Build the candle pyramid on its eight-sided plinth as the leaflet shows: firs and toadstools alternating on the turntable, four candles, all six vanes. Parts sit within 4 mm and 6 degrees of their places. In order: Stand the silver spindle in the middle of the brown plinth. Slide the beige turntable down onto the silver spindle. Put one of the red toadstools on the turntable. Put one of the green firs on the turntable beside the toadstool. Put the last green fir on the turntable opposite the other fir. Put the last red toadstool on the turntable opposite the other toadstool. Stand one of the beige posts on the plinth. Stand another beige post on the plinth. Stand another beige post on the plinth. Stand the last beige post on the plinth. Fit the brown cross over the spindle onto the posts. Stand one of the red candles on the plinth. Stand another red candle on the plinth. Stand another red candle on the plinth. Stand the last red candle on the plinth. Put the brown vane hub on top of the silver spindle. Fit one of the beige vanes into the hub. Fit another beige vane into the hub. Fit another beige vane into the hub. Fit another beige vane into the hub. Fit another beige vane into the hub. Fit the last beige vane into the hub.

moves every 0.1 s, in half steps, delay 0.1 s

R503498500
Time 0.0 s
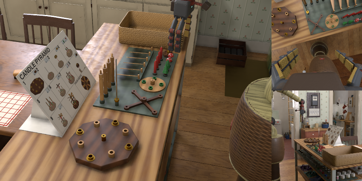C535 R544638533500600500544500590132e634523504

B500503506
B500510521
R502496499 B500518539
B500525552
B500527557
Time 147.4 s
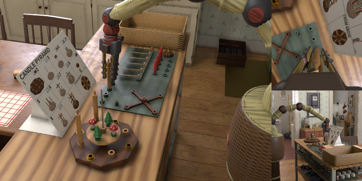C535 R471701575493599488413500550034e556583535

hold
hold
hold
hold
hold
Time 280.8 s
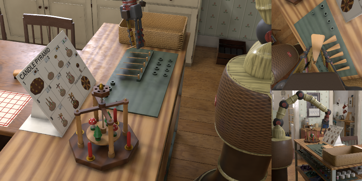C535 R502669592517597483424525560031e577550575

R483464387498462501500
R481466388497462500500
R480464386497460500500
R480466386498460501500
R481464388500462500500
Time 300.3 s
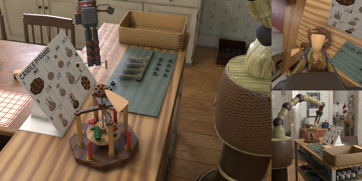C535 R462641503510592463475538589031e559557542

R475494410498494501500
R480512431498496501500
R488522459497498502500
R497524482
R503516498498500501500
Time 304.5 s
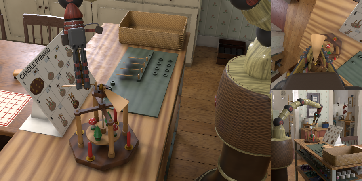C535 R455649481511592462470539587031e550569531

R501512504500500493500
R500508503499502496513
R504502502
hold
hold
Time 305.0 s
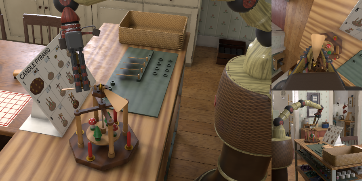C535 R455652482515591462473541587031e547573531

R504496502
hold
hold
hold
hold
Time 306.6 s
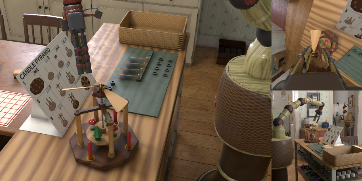C535 R457640492515591462474541588044e551566537

R543532615500508500500
R543538615502508499500
R543538615502508499500
R541538616502506499500
R541536616502506499500
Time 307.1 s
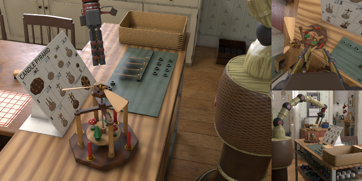C535 R467650523511591460481541589044e560556551

R541538616502508499500
R542538617501508502500
R544538616501508502500
R543538615502508499500
R541536616502506499500
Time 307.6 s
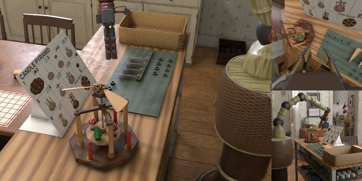C535 R475660551508591459487542590044e566554565

R541538616502506499500
R541538616502508499500
R541538616502508499500
R541538616502508499500
R541538616502508499500
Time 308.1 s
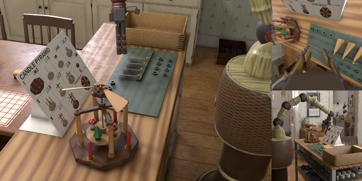C535 R487672585506591459494542591044e568557580

R541538616503508500500
R540538614501506502500
R542540613500506500500
R540540614502508499500
R540540611503508500500
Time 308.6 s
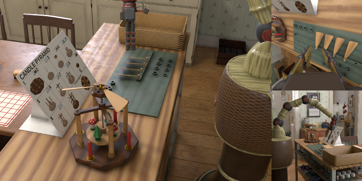C535 R497683617503591458500542591044e570565597

R540546607503508500500
R537552599502508499500
R528558581502506499500
R520558559503504500500
R513548532
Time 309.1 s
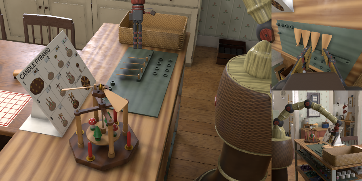C535 R505695643501591458507542590044e571578614

R507534513
R503518500
R500508497
hold
hold
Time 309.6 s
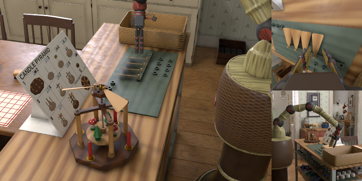C535 R508706650500591458508541591044e571584618

hold
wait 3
R500496493
hold
hold
hold
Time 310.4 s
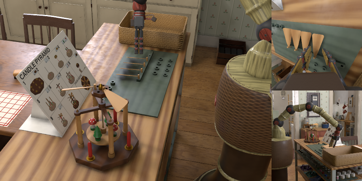C535 R507706649500591459508541591044e571584618

R500498497
hold
R502496496
hold
hold
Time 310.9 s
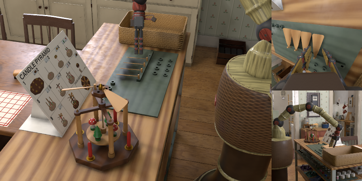C535 R507706649500591459508541591044e570584617

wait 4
R501506494500502500500
R502518489
R503528483
R503528483
R502520486500502500500
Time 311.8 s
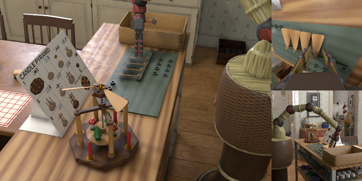C535 R507710648500591458509541591044e570586617

R501508492
R502500496500500500500
hold
hold
R502496499500500500460
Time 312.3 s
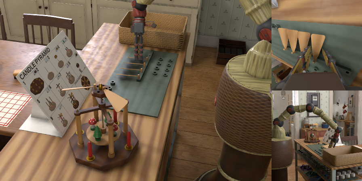C535 R507714646500591458509542590044e569587617

R502496499500500500460
R502496499500500500460
hold
hold
R502496496502500499460
hold
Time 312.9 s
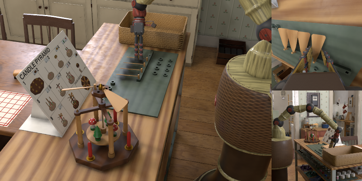C535 R507714646500591458509542590033e569588618

hold
R502496499
hold
hold
hold
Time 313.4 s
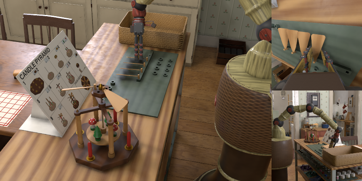C535 R507714646501591458510541591032e569587617

R503494498503500505500
R502490496503500508500
R502486496504498509500
R502480496505498507500
R502470496502500503500
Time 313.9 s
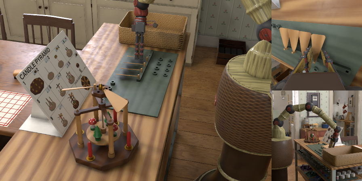C535 R507712646496592461507540592032e571584616

R502460496
R502464499
R503474498
hold
R500494497
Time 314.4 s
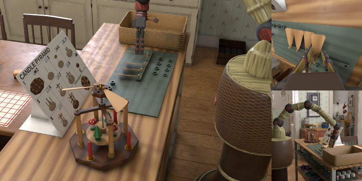C535 R508705646495592461507539592032e573579615

hold
hold
hold
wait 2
R503486498
R502472496
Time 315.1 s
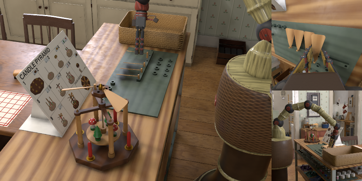C535 R507705646496592461507539592032e573579614

R501450487500494500500
R500436476500486500500
R496430454500472500500
R493434431500460500500
R491446418500452500500
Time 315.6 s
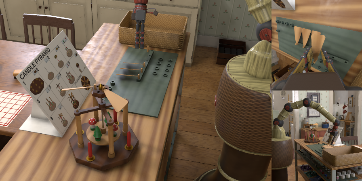C535 R507694643498592461500539592032e574571609

R490456414499448498500
R493464411499446498500
R491466413500446500500
R491466413500448500500
R491466413499448498500
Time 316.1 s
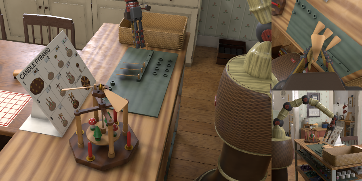C535 R505682619517592466455538581032e570563595

R491466413499448498500
R490466414500446500500
R493466414500448500500
R493468414499448498500
R493468414497448500500
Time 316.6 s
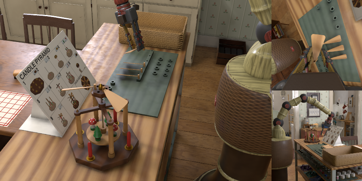C535 R502674595532592479422538550032e567558578

R491468415497448500500
R492466417500448500500
R492466417500448500500
R492466417499448498500
R491468418499448498500
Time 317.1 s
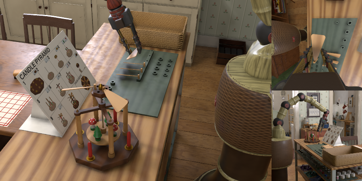C535 R500665572539592497408539507032e566554561

R489468419500448500500
R491466418498448501500
R493466419497448500500
R493466419499448498500
R491468418500448500500
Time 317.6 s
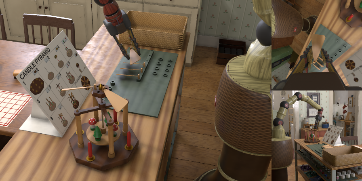C535 R497657549536592516416540462032e568551546

R488468418500448500500
R491468418500448500500
R491468418498448501500
R491468418497448500500
R491466418499448498500
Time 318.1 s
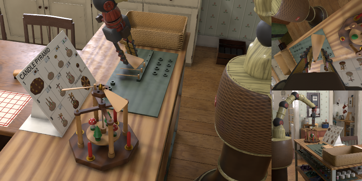C535 R494650527525592532444540428032e572549532

R491466418500448500500
R489466417500448500500
R491468418500448500500
R491470418498448501500
R491472418498448501500
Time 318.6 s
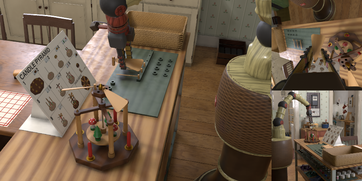C535 R491642506510591540481541411032e577548520

R490478421500450500500
R493498431500456500500
R493516446498466501500
R497528468497478500500
R502530486497490500500
